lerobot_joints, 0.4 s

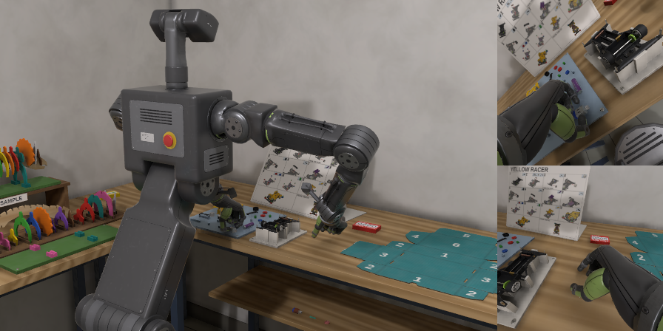R joints 10 86 -66 118 -64 -19 173, 344 -293 42, 20 56 -80, 98 -14 14, 17, tips 15 24 124, 15 69 125, 6 43 75, -10 40 66, -22 39 60. L joints 42 22 -101 123 0 -96 94, 280 2 3, 0 0 -100, -99 14 0, 14, tips 17 -27 107, 17 -68 108, 6 -43 75, -10 -40 66, -22 -39 60. Torso joints 458. Base. Camera -1182 -1092 664, 80 56 -23, 57 -82 0
{"right_j1.pos": 9.7, "right_j2.pos": 86.3, "right_j3.pos": -65.8, "right_j4.pos": 118.1, "right_j5.pos": -64.0, "right_j6.pos": -19.4, "right_j7.pos": 173.0, "right_grip.pos": 18, "right_thumb_x.pos": 14.8, "right_thumb_y.pos": 24.2, "right_thumb_z.pos": 124.3, "right_index_x.pos": 15.1, "right_index_y.pos": 68.9, "right_index_z.pos": 125.2, "right_middle_x.pos": 6.3, "right_middle_y.pos": 43.5, "right_middle_z.pos": 74.5, "right_ring_x.pos": -10.1, "right_ring_y.pos": 40.1, "right_ring_z.pos": 66.4, "right_little_x.pos": -21.7, "right_little_y.pos": 39.1, "right_little_z.pos": 60.0, "left_j1.pos": 41.9, "left_j2.pos": 22.0, "left_j3.pos": -100.6, "left_j4.pos": 123.2, "left_j5.pos": 0.4, "left_j6.pos": -96.1, "left_j7.pos": 93.6, "left_grip.pos": 14, "left_thumb_x.pos": 17.0, "left_thumb_y.pos": -26.7, "left_thumb_z.pos": 106.5, "left_index_x.pos": 17.3, "left_index_y.pos": -67.9, "left_index_z.pos": 107.7, "left_middle_x.pos": 6.0, "left_middle_y.pos": -43.3, "left_middle_z.pos": 74.5, "left_ring_x.pos": -9.9, "left_ring_y.pos": -40.3, "left_ring_z.pos": 66.0, "left_little_x.pos": -21.5, "left_little_y.pos": -38.9, "left_little_z.pos": 59.5, "t1.pos": 457.5, "forward.pos": 0.0, "left.pos": 0.0, "turn_left.pos": 0.0}

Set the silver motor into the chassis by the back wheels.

{"right_j1.pos": 9.7, "right_j2.pos": 86.3, "right_j3.pos": -65.8, "right_j4.pos": 118.1, "right_j5.pos": -64.0, "right_j6.pos": -19.4, "right_j7.pos": 173.0, "right_grip.pos": 18, "right_thumb_x.pos": 14.6, "right_thumb_y.pos": 24.2, "right_thumb_z.pos": 124.0, "right_index_x.pos": 14.8, "right_index_y.pos": 69.3, "right_index_z.pos": 125.8, "right_middle_x.pos": 6.0, "right_middle_y.pos": 43.6, "right_middle_z.pos": 75.0, "right_ring_x.pos": -10.1, "right_ring_y.pos": 39.5, "right_ring_z.pos": 65.9, "right_little_x.pos": -21.1, "right_little_y.pos": 39.1, "right_little_z.pos": 60.4, "left_j1.pos": 41.8, "left_j2.pos": 22.1, "left_j3.pos": -100.7, "left_j4.pos": 123.0, "left_j5.pos": 0.2, "left_j6.pos": -95.9, "left_j7.pos": 93.7, "left_grip.pos": 8, "left_thumb_x.pos": 17.0, "left_thumb_y.pos": -31.7, "left_thumb_z.pos": 106.5, "left_index_x.pos": 17.3, "left_index_y.pos": -62.9, "left_index_z.pos": 107.7, "left_middle_x.pos": 5.8, "left_middle_y.pos": -43.5, "left_middle_z.pos": 74.8, "left_ring_x.pos": -9.9, "left_ring_y.pos": -40.4, "left_ring_z.pos": 65.9, "left_little_x.pos": -21.3, "left_little_y.pos": -38.9, "left_little_z.pos": 59.6, "t1.pos": 457.5, "forward.pos": -0.1, "left.pos": 0.0, "turn_left.pos": 0.0}
